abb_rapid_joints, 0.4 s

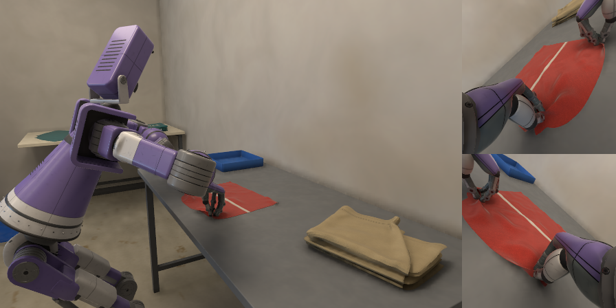R joints 103 66 -98 140 32 -63 69, 407 -150 817, 0 0 -100, 94 33 0, 0, tips 13 39 124, 17 50 125, 3 49 125, -12 47 122. L joints 103 56 -98 138 32 -67 71, 412 100 815, 0 0 -100, -92 38 0, 0, tips 16 -44 122, 22 -56 125, 4 -54 124, -13 -52 122. Torso joints 360. Base. Camera -15 -1122 1273, 45 87 -22, 89 -46 -1
T_ROB_R: MoveAbsJ [103.4,66.3,-98.0,140.0,31.9,-62.7,68.5], vmax, fine, tool0;
T_ROB_R: g_MoveTo 0.0;
T_ROB_R: Set_thumb [12.7,39.5,124.2];
T_ROB_R: Set_index [17.1,49.5,125.1];
T_ROB_R: Set_middle [3.0,48.8,125.1];
T_ROB_R: Set_ring [-12.2,47.1,122.0];
T_ROB_L: MoveAbsJ [103.3,55.8,-97.5,137.7,31.5,-67.4,71.1], vmax, fine, tool0;
T_ROB_L: g_MoveTo 0.0;
T_ROB_L: Set_thumb [15.8,-43.6,122.1];
T_ROB_L: Set_index [21.9,-55.6,124.7];
T_ROB_L: Set_middle [4.5,-54.0,124.0];
T_ROB_L: Set_ring [-12.6,-51.6,121.6];
Set_torso [360.1];
Set_base [0.0,0.0,0.0];

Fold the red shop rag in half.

T_ROB_R: MoveAbsJ [107.4,64.0,-95.1,137.4,39.7,-65.2,66.5], vmax, fine, tool0;
T_ROB_R: Set_thumb [17.0,60.2,115.9];
T_ROB_R: Set_index [19.4,36.2,119.8];
T_ROB_R: Set_middle [4.1,43.2,122.3];
T_ROB_R: Set_ring [-12.2,47.4,122.0];
T_ROB_L: MoveAbsJ [105.7,54.4,-95.2,136.0,37.0,-70.2,71.5], vmax, fine, tool0;
T_ROB_L: Set_thumb [18.5,-64.0,112.7];
T_ROB_L: Set_index [19.9,-40.6,118.7];
T_ROB_L: Set_middle [4.5,-48.0,121.0];
T_ROB_L: Set_ring [-12.6,-50.6,121.6];
Set_base [0.1,0.0,0.0];
